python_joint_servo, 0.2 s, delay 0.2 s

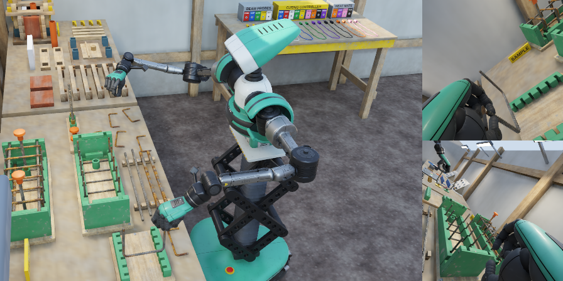R joints 49 54 -23 72 122 -72 -67, 578 -301 241, 26 51 -82, 37 73 57, 9, tips 18 30 106, 18 64 108, 6 43 74, -10 40 66, -21 39 60. L joints 82 98 -77 95 90 -42 1, 497 556 224, 19 2 -98, -98 -6 -19, 0, tips 18 -36 107, 19 -53 108, 6 -45 62, -10 -43 56, -20 -38 54. Torso joints 268. Base. Camera 696 1618 1284, -25 -80 -55, -97 25 7
right.servo_j([0.849, 0.941, -0.394, 1.265, 2.124, -1.257, -1.175])
right.gripper.move(0.009)
right.move_thumb(0.018, 0.030, 0.106)
right.move_index(0.018, 0.064, 0.108)
right.move_middle(0.006, 0.043, 0.074)
right.move_ring(-0.010, 0.040, 0.066)
right.move_little(-0.021, 0.039, 0.060)
left.servo_j([1.437, 1.705, -1.341, 1.651, 1.576, -0.729, 0.022])
left.gripper.move(0.000)
left.move_thumb(0.018, -0.036, 0.107)
left.move_index(0.019, -0.053, 0.108)
left.move_middle(0.006, -0.045, 0.062)
left.move_ring(-0.010, -0.043, 0.056)
left.move_little(-0.020, -0.038, 0.054)
torso.move(0.268)
base.move(0.000, 0.000, 0.000)

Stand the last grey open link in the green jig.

right.servo_j([0.848, 0.941, -0.394, 1.264, 2.124, -1.257, -1.176])
right.move_index(0.018, 0.064, 0.107)
left.servo_j([1.456, 1.615, -1.226, 1.786, 1.374, -0.887, 0.304])
left.move_thumb(0.021, -0.057, 0.092)
left.move_index(0.024, -0.033, 0.092)
left.move_middle(0.006, -0.044, 0.063)
left.move_little(-0.019, -0.038, 0.054)
